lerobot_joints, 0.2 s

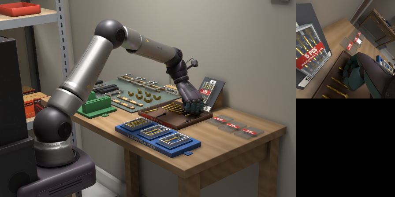R joints -10 49 -1 65 -30 73 108, 655 17 3, -1 14 -99, 4 -99 -14, 0, tips 18 38 106, 19 54 108, 6 43 71, -10 40 63, -21 39 57. Torso joints 483. Base. Camera -537 -1192 653, 60 74 -32, 77 -64 -4
{"j1.pos": -10.4, "j2.pos": 48.9, "j3.pos": -0.9, "j4.pos": 65.1, "j5.pos": -29.6, "j6.pos": 72.6, "j7.pos": 108.1, "grip.pos": 0, "thumb_x.pos": 17.8, "thumb_y.pos": 38.2, "thumb_z.pos": 106.2, "index_x.pos": 19.2, "index_y.pos": 53.7, "index_z.pos": 107.8, "middle_x.pos": 6.4, "middle_y.pos": 43.3, "middle_z.pos": 70.9, "ring_x.pos": -10.0, "ring_y.pos": 40.0, "ring_z.pos": 62.9, "little_x.pos": -20.9, "little_y.pos": 39.2, "little_z.pos": 56.6, "t1.pos": 482.5, "forward.pos": 0.0, "left.pos": 0.0, "turn_left.pos": 0.0}

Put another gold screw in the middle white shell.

{"j1.pos": -10.4, "j2.pos": 47.9, "j3.pos": -0.9, "j4.pos": 64.7, "j5.pos": -29.4, "j6.pos": 73.8, "j7.pos": 107.4, "grip.pos": 0, "thumb_x.pos": 17.6, "thumb_y.pos": 42.2, "thumb_z.pos": 104.1, "index_x.pos": 19.9, "index_y.pos": 50.0, "index_z.pos": 106.4, "middle_x.pos": 6.4, "middle_y.pos": 43.3, "middle_z.pos": 68.6, "ring_x.pos": -10.0, "ring_y.pos": 40.0, "ring_z.pos": 60.1, "little_x.pos": -20.9, "little_y.pos": 39.2, "little_z.pos": 54.7, "t1.pos": 482.6, "forward.pos": -0.2, "left.pos": 0.2, "turn_left.pos": 0.0}
